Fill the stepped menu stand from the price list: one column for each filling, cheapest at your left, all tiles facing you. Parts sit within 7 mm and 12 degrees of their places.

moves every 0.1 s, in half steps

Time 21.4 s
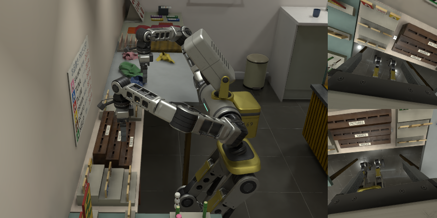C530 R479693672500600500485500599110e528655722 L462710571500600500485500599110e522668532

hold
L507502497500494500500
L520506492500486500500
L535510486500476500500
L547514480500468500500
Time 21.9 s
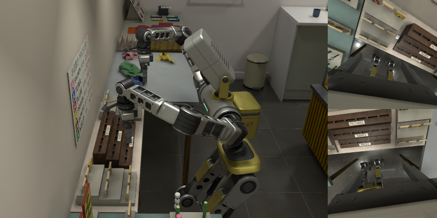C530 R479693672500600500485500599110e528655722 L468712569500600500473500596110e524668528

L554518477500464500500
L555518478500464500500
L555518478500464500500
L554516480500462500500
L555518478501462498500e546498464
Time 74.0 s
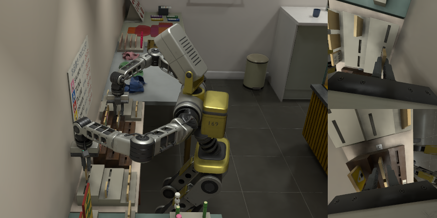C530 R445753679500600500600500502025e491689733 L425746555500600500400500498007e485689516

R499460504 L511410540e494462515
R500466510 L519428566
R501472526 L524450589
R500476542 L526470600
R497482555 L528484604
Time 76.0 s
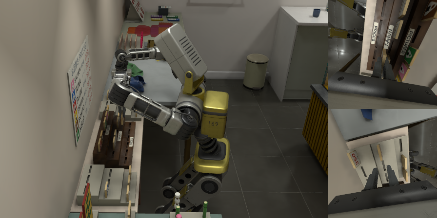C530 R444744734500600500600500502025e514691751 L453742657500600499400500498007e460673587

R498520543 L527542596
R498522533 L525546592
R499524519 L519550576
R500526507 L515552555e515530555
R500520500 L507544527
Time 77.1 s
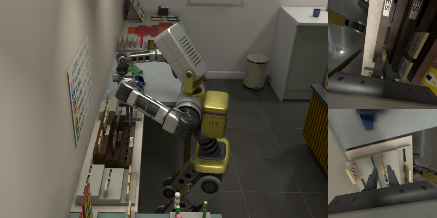C530 R444752741500600500600500502025e515695753 L459759679500600500400500498007e463684610

R499510502 L500506500
R499522502 L500512500
R500532500 L499518502
R500532497 L500522500
R500528500 L500522500
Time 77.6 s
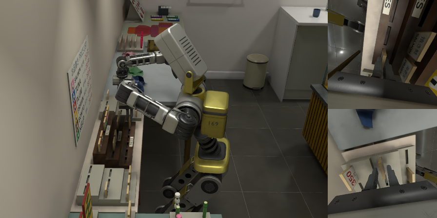C530 R444758741500600500600500502025e515697753 L459762679500600500400500498007e463686611

R500518500500500500474 L500520500500500500519
R500510500 L500512500
hold
hold
R500498500 L500496500
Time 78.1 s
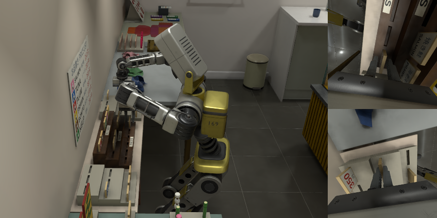C530 R444760741500600500600500502006e514698753 L459765679500600500400500498026e463687611

R500484500 L500476500
R501462498 L500452500500498500500
R503436490 L501430496500488500500
R505420476e501466496 L502424487500474500500
R508424451 L503434458500450500500
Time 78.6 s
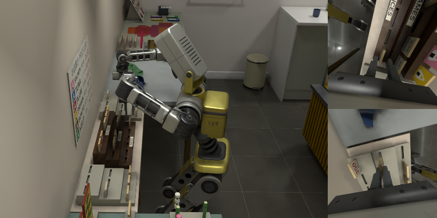C530 R444746738500600500600500502006e515693752 L459750677500600500401500485026e464680608

R512438432 L507450426500430500500
R514456416 L507466404500418500500e499434413
R516468410 L509480395500412500500e507438409
R516480406 L508488393500410500500e512444408
R516490406 L508494393498408499500e518452410
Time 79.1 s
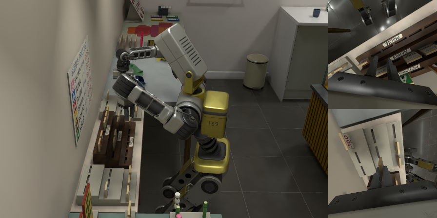C530 R448737715500600500600500502006e512687750 L461743651499600500440500420026e464664586

R517498404 L508496393498408499500e524456412
R517502404 L510500391498410499500e532460415
R517506404 L510502391500410500500
R517510404 L510504394500410500500
R516514406 L510506394498410499500e534490409
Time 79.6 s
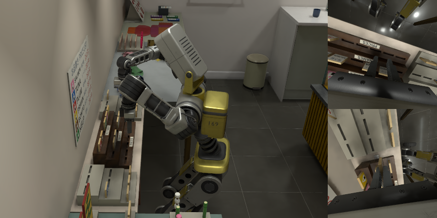C530 R453738689500600500600500502006e503684743 L464744623500600500519501402026e473654563

R516518406 L510508394498410499500e522522390
R516522406e455488453 L508510393498408499500e517550374
R516524406 L508512393498408499500e523572369
R515526407 L508514393498410499500e535590370
R516532410 L508516393498412499500e548608375
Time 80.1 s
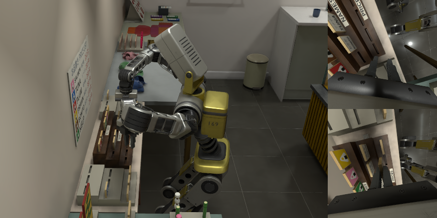C530 R457744667500600500600500502006e491682730 L466746597501600501581500441026e481668530

R515538415 L507520394497414500500e560622386
R515544422 L506526399497420500500e572620407
R509548440 L506530416497438500500e570598434
R506548460 L504532439497460500500e555568461
R503540482 L502532467497480500500e531536481
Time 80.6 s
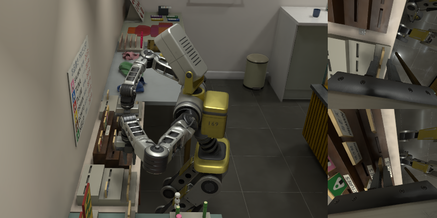C530 R460757648500600500600500502006e481686716 L469754573500600501600500501026e498695508

R501528496 L499528487e509516494
R500512500 L498516499e497504500
R502506501 Le497500500
L500500500
hold
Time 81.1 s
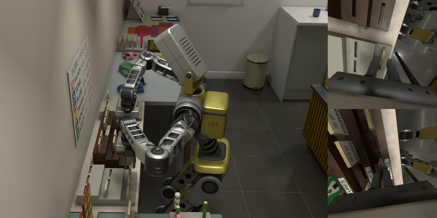C530 R460759648500600500600500502006e480688715 L468757573500600500600500502026e499697507

L500502500
R498504499 L500512500
R498508499 L500522500
R500516500 L500530500
R500520500 L500532500
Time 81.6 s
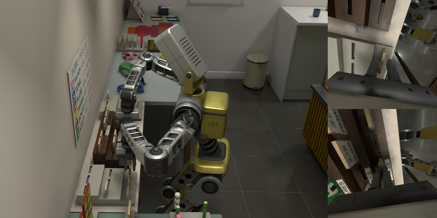C530 R460762648500600500600500502006e480689715 L468762573500600500600500502026e498698507

R500522500 L500526500e496514499
R500520500500500500519 L500518500500500500474
R500514500 L500510500
hold
hold
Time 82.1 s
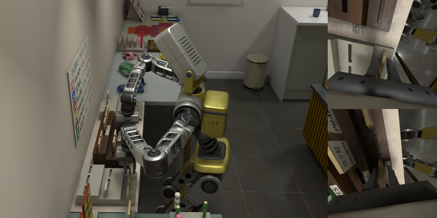C530 R460765648500600500600500502025e479691715 L468765573500600500600500502018e498700508

hold
hold
R500496500 L500496500
R500474500 L500478500
R499448502 L499458502500502500500
